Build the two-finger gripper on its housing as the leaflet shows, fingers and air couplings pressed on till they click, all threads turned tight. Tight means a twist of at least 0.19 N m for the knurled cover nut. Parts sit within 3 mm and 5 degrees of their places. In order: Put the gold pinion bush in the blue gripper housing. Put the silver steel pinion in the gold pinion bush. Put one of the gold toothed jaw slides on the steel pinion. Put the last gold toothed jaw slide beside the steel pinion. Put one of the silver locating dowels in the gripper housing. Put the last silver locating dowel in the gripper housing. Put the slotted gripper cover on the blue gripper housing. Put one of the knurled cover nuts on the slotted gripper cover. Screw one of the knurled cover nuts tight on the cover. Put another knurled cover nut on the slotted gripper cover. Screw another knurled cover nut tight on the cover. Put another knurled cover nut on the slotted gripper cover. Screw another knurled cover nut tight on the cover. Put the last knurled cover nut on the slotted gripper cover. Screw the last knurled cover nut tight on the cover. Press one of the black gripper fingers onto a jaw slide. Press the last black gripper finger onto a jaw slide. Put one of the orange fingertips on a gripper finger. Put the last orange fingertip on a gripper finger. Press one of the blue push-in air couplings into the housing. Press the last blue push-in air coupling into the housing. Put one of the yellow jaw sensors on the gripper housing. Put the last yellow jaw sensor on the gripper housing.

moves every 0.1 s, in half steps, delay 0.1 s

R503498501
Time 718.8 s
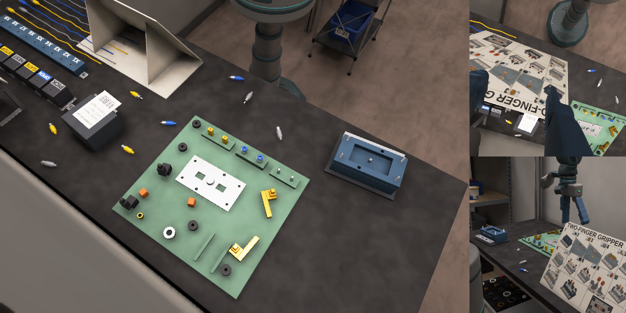C560 R443630457499600500585501447090e497507510

R495494492498512501500
R480490475498534504460
R466488460497552507460
R462488451496562508460
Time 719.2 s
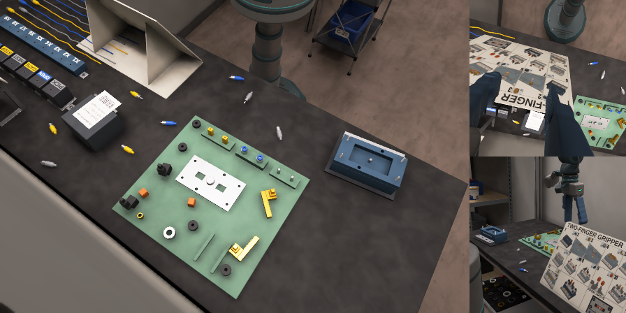C560 R441629453498600499576501435063e497508509

R459484448494566508475
R457484448494566508500
R457484448491566506500
R458488446490566506500
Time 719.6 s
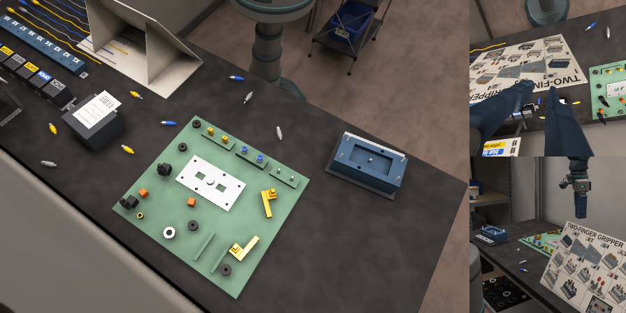C560 R432626443493600499538502408026e493512503

R457490447489566507500
R456494446490566508500
R456500446489566507500
R458506448486566507500
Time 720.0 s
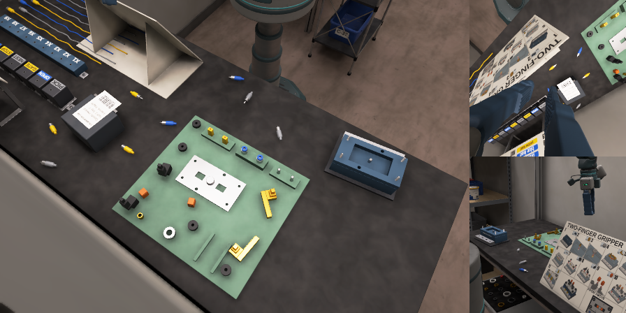C560 R422625431487599497492496400026e489517497

R457510449485566507500
R459514450485566507500
R458518449486564507500
R460522449483564506500
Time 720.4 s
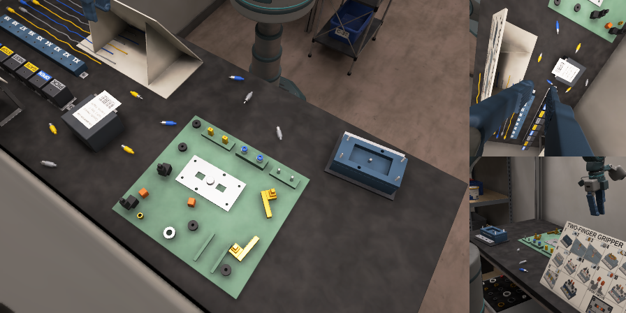C560 R413628421482598495448486416026e484525490

R462526451481564505500
R461528453482566505500
R462532453482564504500
R462532452479564505500
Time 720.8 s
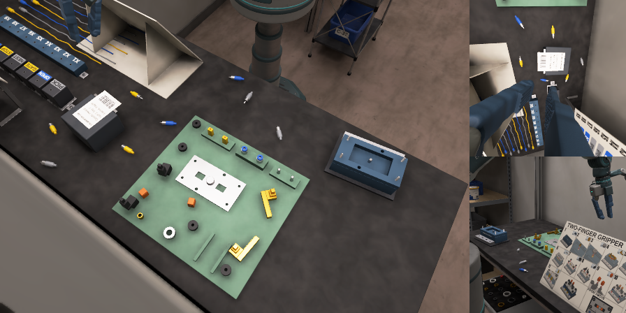C560 R404633410476597493416476451026e479535483

R461532455479564505500
R464530456478564505500
R467530458479558503500
R470526462480552502500
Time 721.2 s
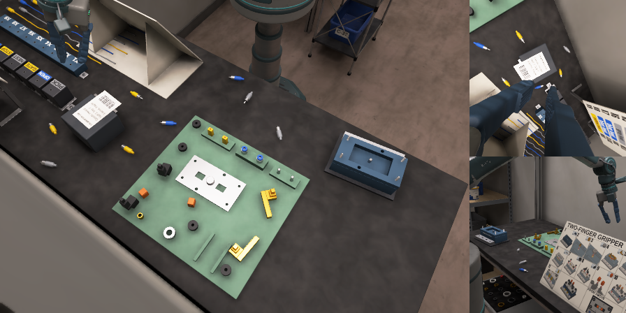C560 R396640401470595491405470496026e475548476

R479518474486536501500
R492506489492516501500
hold
hold
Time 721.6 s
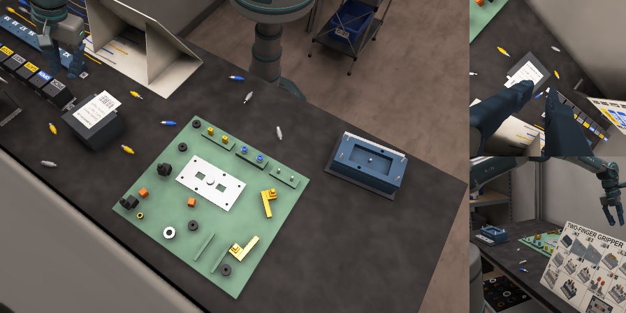C560 R392644396468594490407470519026e473557473

hold
hold
hold
R505496503
hold
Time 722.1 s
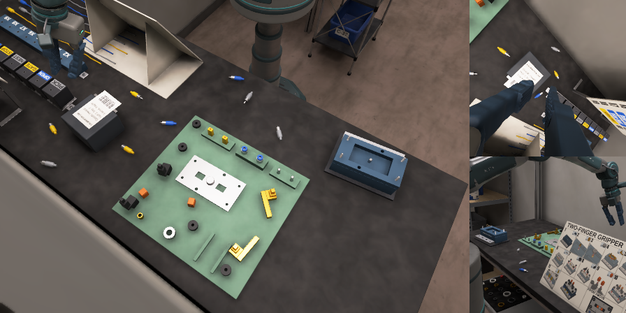C560 R392644396467594490407470519026e473556473

R505494503
hold
hold
B500501500
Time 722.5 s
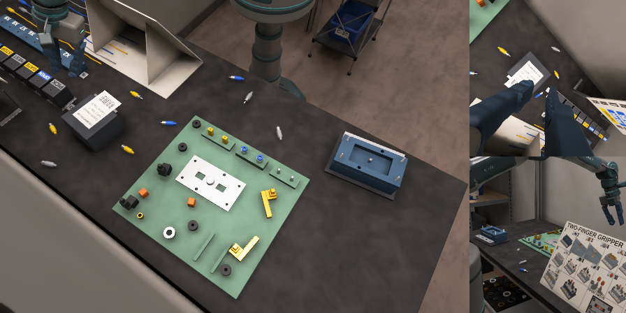C560 R393644396467594489407470518026e473556473

B503506500
B507515500
B512526500
B516536500
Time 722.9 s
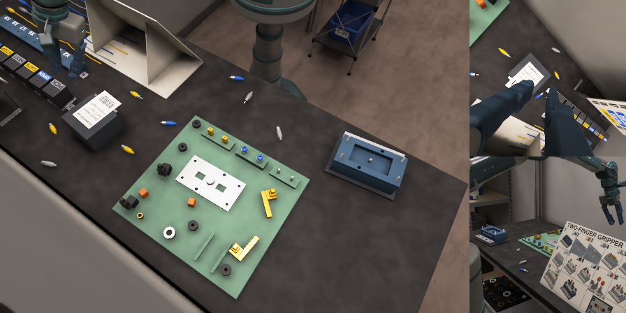C560 R394643394468594489406470519026e474556471

B520545500
B523553500
B525559500
B527563500
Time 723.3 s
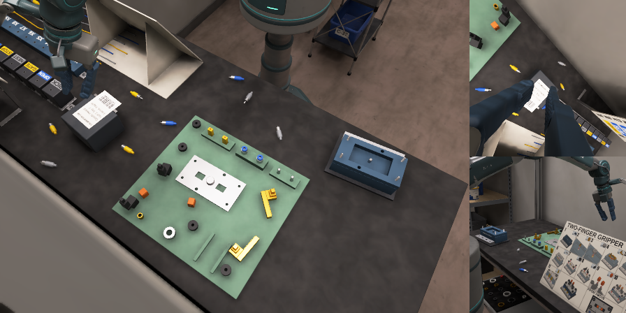C560 R405644378468594489406470518026e485556455

B529565500
B529565500
B528564500
B526561500
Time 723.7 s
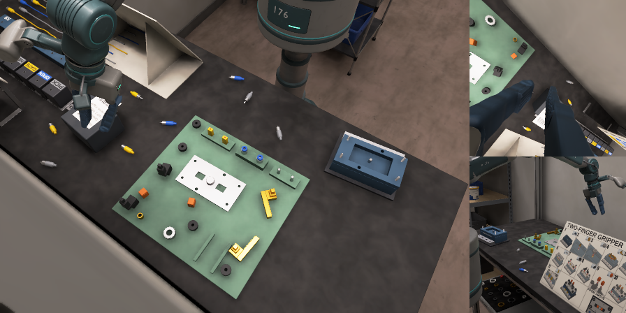C560 R421644355467594490407470518026e501556432

B524556500
B522548500
B518540500
B513530500
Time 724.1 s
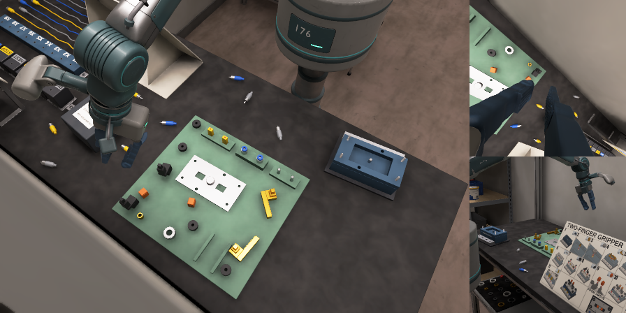C560 R435643334467594490407469518026e515555411

B509520500
B504509500
hold
hold
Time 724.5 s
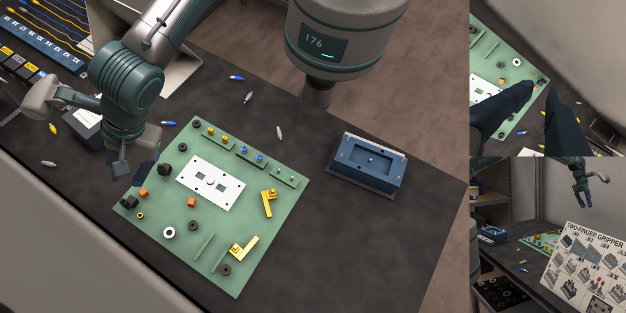C560 R441643326467594490407469518026e521555403

hold
hold
hold
hold
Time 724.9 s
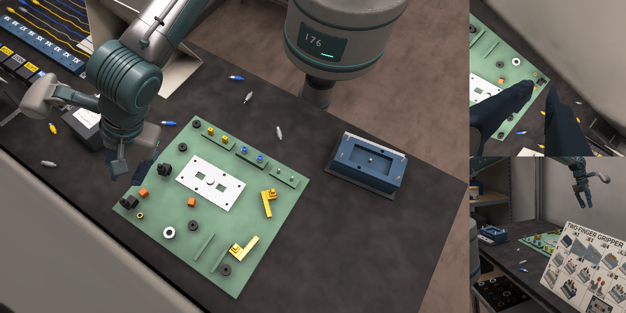C560 R440644326467594489407470519026e521556403

hold
R503500503
R502508501e497524495
R502522501e497540495
R502536501e497554495
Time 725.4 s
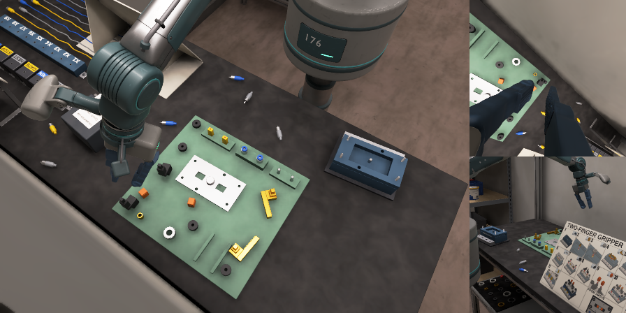C560 R440645326467594489407470519026e521556403

R503548503e497560495
R503554503e497562495
R503552503e497562495
R502544501e497558495
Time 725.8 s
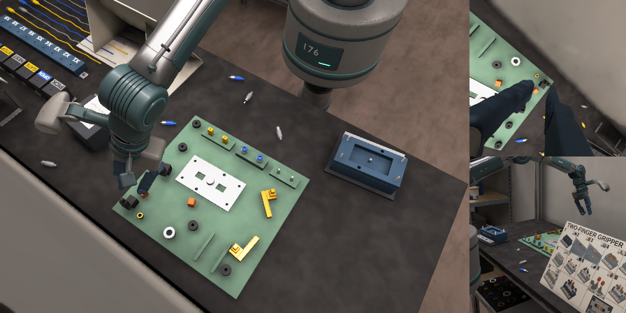C560 R440656326467594490407470518026e521566403

R502536501e497554497
R504540501e497556497
R504542501e497558497
R502542501e497558495
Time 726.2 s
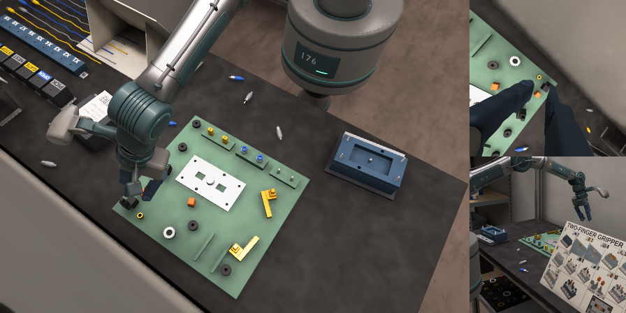C560 R440665326467594489407470519026e521575403

R502538501e497554497
R503538503e497554497
R503540503e497556497
R502536501e497556497
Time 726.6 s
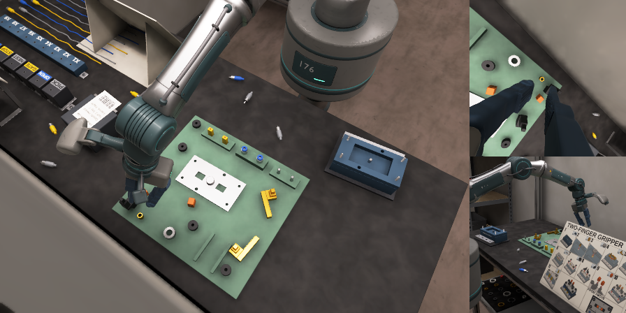C560 R440673326467594490407470519026e521584403

R502526501e499550496
R502512501
hold
hold
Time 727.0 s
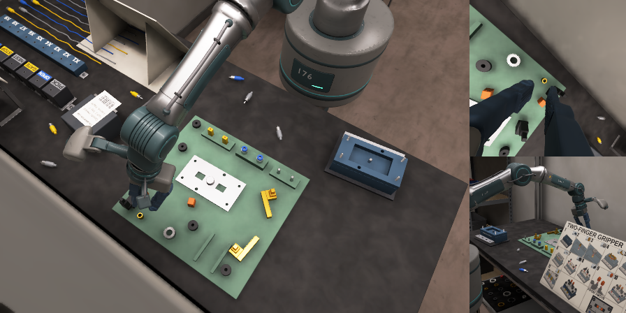C560 R440679326467594490407470518026e521591403

hold
hold
R493512496
R483530490
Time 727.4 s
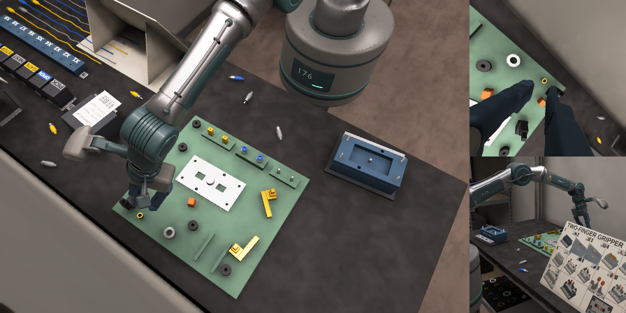C560 R440679326467594489407470519026e521591403

R475550484
R473554482
R480552489500502500500
R491542496
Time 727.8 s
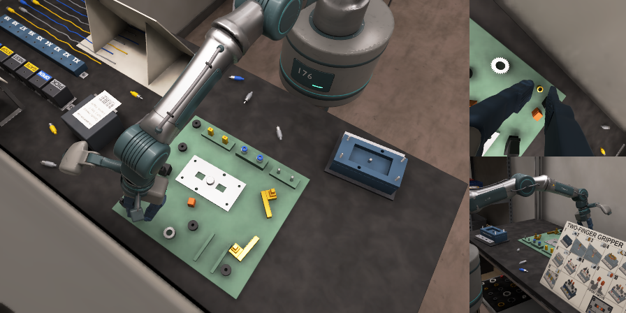C560 R435689322468594490406470519026e517604400

R498522501
hold
hold
R505498503
R505500503501500502494
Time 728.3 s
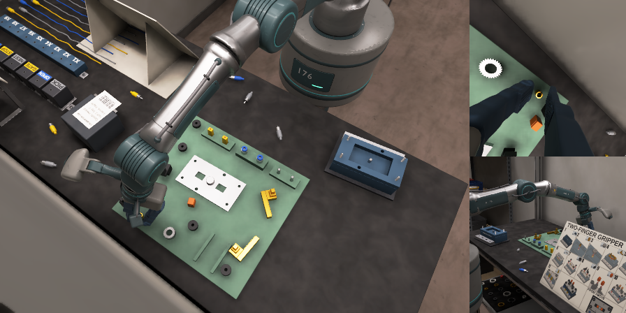C560 R434693322468594490407470519026e516612399

R501504504
R499508504500500500500
R499518504
R501524504
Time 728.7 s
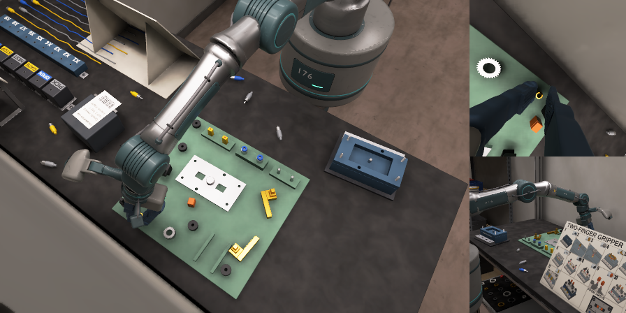C560 R433694322467594490407469519020e516613399

R505522503
R507514502
hold
hold
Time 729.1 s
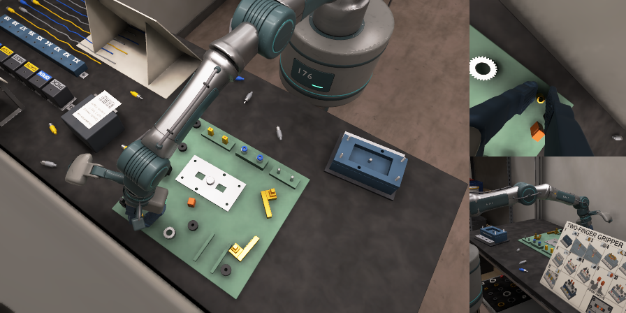C560 R433699322467594490407470519019e515615398

hold
R505502503500500500488
hold
R505502503
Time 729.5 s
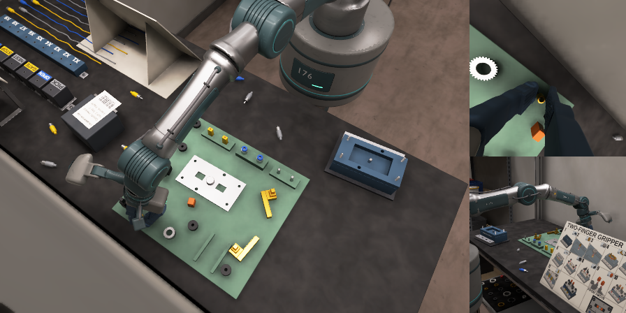C560 R434699322468594490407470519014e515615398

hold
hold
hold
R505482503
R509462504502496499500
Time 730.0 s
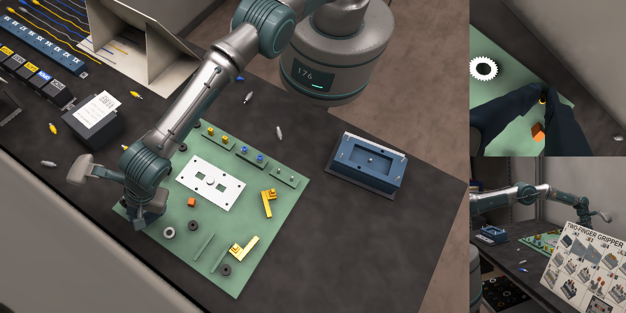C560 R434699322467594491407470519012e515615398

R534442510508478498500
R567440520513460495500
R602450528517446492500
R623466534519440490500
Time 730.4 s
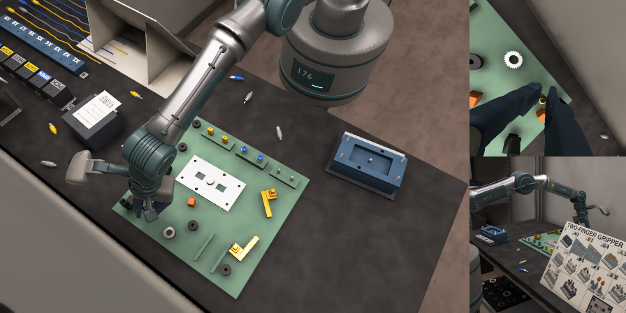C560 R442689324471595490404471499012e518602400

R635480536520436490500
R635482536519434488500
R635484537517434487500
R636484535514434486500
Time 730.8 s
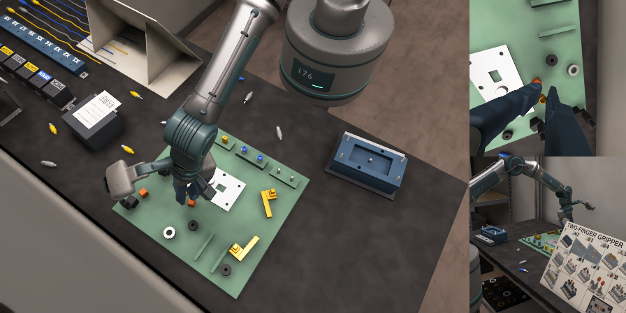C560 R468685331481598492414480453012e529579404

R636484537512432486500
R636484536510432485500
R635484537508432486500
R633484535507432486500
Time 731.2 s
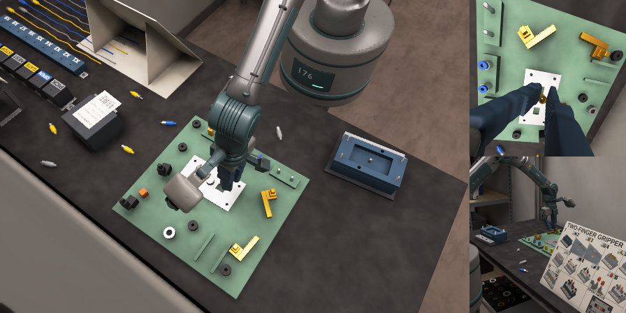C560 R496682338492600494444491418012e540565409

R635484533505432485500
R635484534504432485500
R635484534501432483500
R635482536499432484500
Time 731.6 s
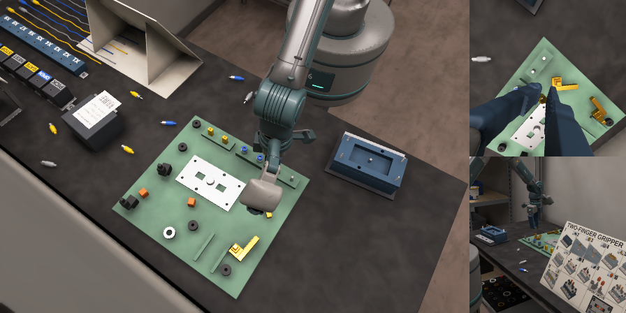C560 R523680345503600496489496401012e551556413

R635482535497432482500
R634482535495432484500
R634484536493434483500
R633484536492434483500
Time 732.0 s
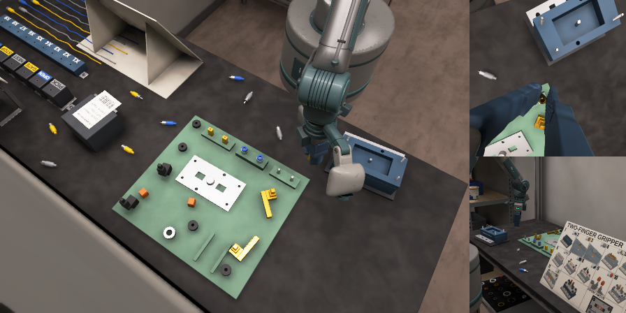C560 R550677352514599497536492407012e561548419

R633484535490434483500
R633488533487434481500
R623500532487438481500
R602516527488446484500
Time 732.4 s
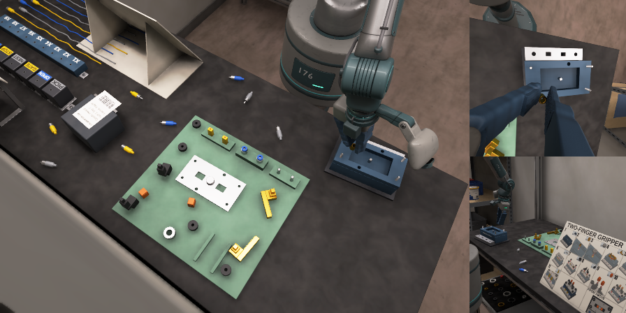C560 R577674359525597499572481434012e571544423

R564534517492464488500
R529542508495480494500
R506530501
R500510500
